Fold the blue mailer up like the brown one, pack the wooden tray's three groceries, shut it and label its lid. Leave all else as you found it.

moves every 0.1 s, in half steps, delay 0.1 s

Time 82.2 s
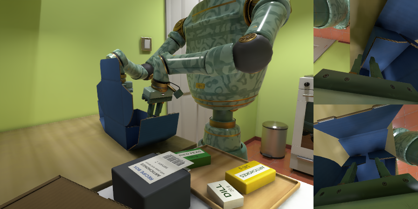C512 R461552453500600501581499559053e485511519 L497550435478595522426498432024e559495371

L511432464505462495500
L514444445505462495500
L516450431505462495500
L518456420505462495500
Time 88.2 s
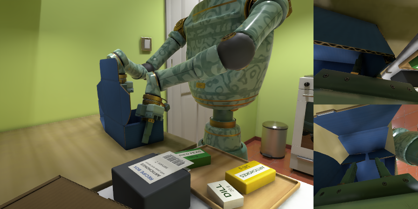C512 R461552453500600501581499559054e485511519 L488568407476592469557488419019e552495378

L500524500498498498510
L500524500498498498506
L498524498
hold
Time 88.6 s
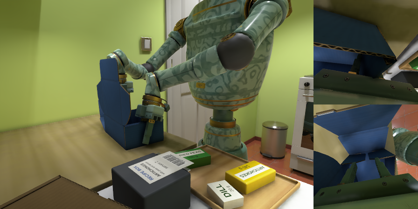C512 R461552453500600501581500559054e485511519 L488568408477592470557488419025e552495378

L498522498
hold
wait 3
R505514505500504498500 L498524498
R507512509500506498500
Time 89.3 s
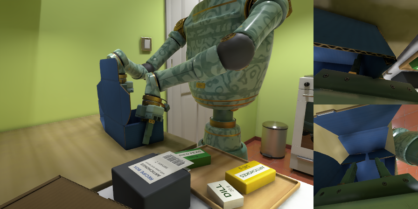C512 R461552453500600501581500558053e485511519 L488568408477593470557488419025e552495378

R507512509 L498526498
R505514505500502500500 L498528498
L498528498494496501500
hold
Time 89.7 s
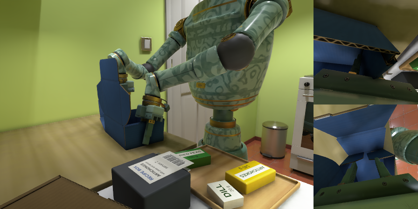C512 R462552454500600501582499557053e485511520 L488569408477593470557488419025e552495378

hold
R501498504500504500519
R501482506500508500500
R500482502498506500500
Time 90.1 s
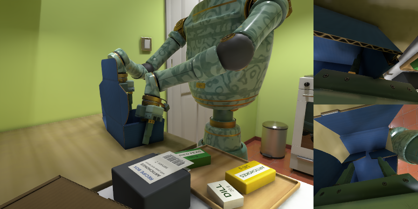C512 R462550455500600501584499554072e484511521 L487569408477593471556489418026e551495378

R498490498
hold
hold
hold
hold
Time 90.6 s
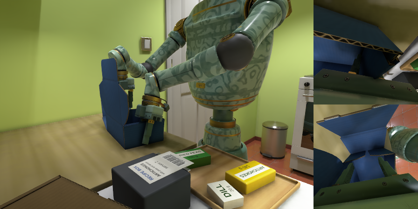C512 R462549455500600500584500554072e484510522 L487569408477593471556488418026e551495378

hold
hold
R495504497
L501526492
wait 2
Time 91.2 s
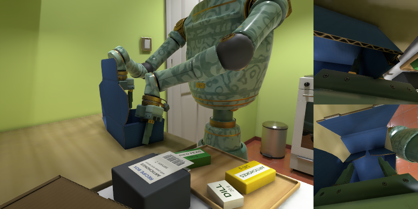C512 R462549455500600500584500554072e484510521 L487569408477593471556488418026e551495378

R504506512500506500496
R511512521500508500500
R509522517500506498500
R501526504500502498488
